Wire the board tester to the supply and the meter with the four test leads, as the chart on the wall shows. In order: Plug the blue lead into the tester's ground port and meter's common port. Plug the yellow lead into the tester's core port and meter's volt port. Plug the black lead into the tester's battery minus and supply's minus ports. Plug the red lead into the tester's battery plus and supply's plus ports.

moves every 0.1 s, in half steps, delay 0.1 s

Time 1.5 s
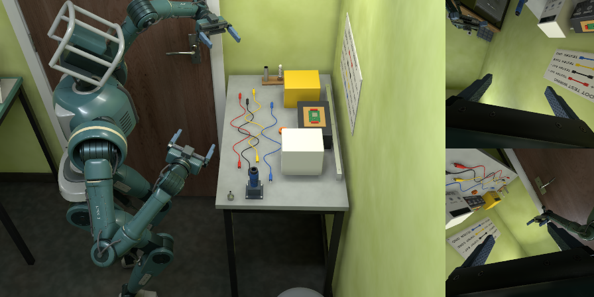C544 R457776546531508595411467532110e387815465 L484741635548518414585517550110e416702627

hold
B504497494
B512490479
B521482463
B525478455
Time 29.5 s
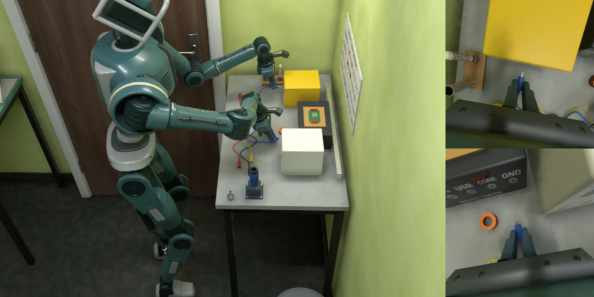C544 R527840606540591496491499400012e491758541 L534824679525597504492507401011e449793662

hold
hold
hold
hold
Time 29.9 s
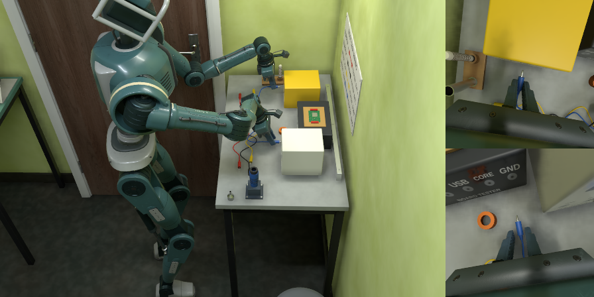C544 R527841606540591497491500400023e491759541 L534824679525597504491507401011e449793662

hold
R506502497500502500500
R510506497500504500500
R506506497
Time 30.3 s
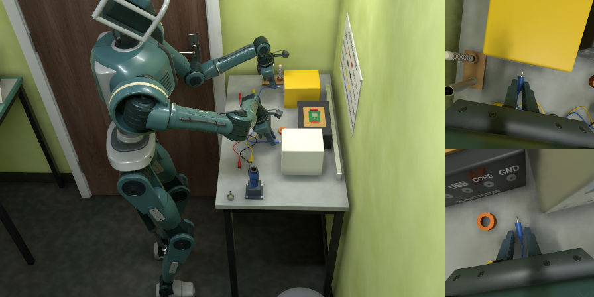C544 R528842606540591496490500400023e491759541 L534824679525597504491507401011e449793662

R500506500
R500504500
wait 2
R500504500500500500477
hold
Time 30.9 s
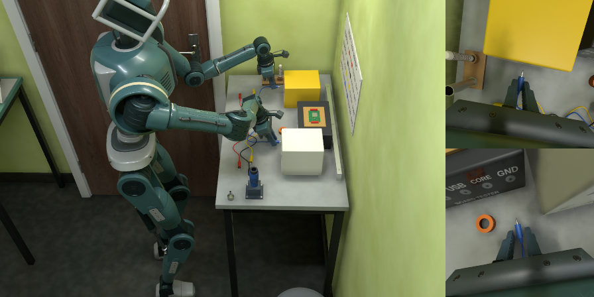C544 R528842606540591496490500401023e491760542 L534824679525597504491507401011e449793662

hold
hold
hold
hold
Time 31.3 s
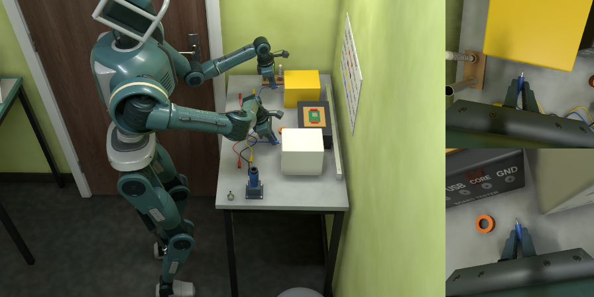C544 R528842606540591496490500401011e491760542 L534824679525597504491507401011e449793662

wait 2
R500490500496500500500
R500470500492500501500
R506438497488498501500
R511416495482498502500
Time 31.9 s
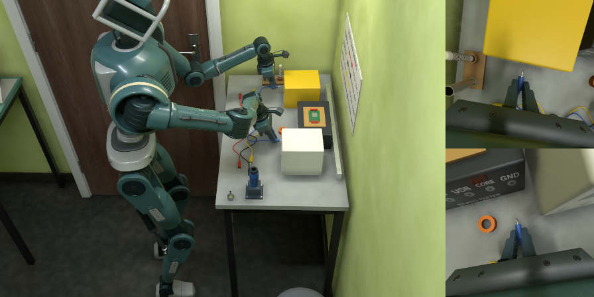C544 R528838605540591492490496401011e491758542 L534824679525597504492507401011e449793662

R521416494478500502500
R527430493476500503500
R535454492478498502500
R535478492482498500500
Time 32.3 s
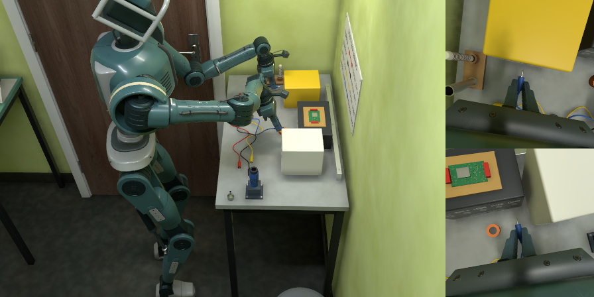C544 R533822604539590478491481402011e494748546 L534824679525597504492507401011e449793662

R524502495488500499500
R512516497494500501500
R504516498496500500500
R502508500
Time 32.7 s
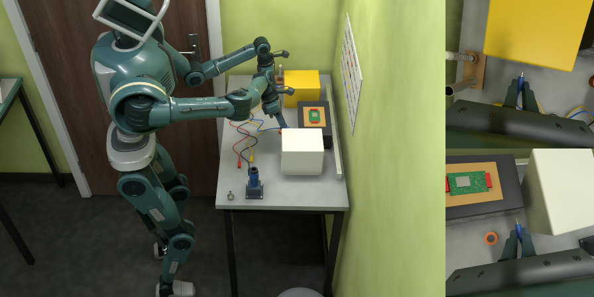C544 R538822603538588471491473404011e493748552 L534824679525597504492507401011e449793662

hold
hold
hold
R504512498 L502506500
R508524497 L504514498
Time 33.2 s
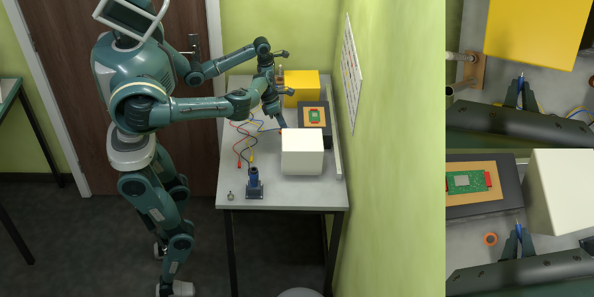C544 R538823603538588471491472404011e492748553 L534824679525597504491507401011e449793662

R512540499502498500500 L508524497
R518548498 L510530497500500498500
R516542496 L510526499
R512526499 L510520499
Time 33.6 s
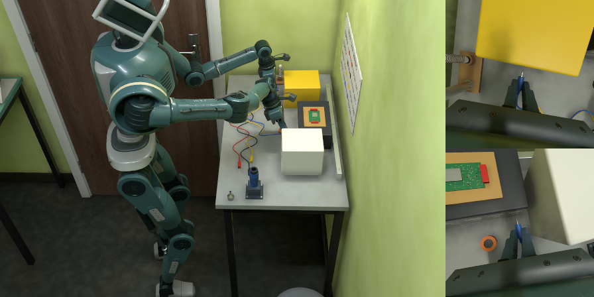C544 R540830602538588472492473404011e490753555 L536829678526597504491507401011e449793661

R512512499 L514510498
R514504498 L516504498
R516500500 L516502498
R516500500 L520502498
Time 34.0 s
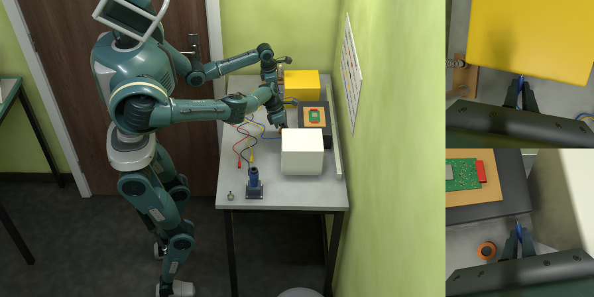C544 R543834602538588472492473404011e489755557 L538832678525597504491507401011e451791661

R512502501
L510502499
hold
hold
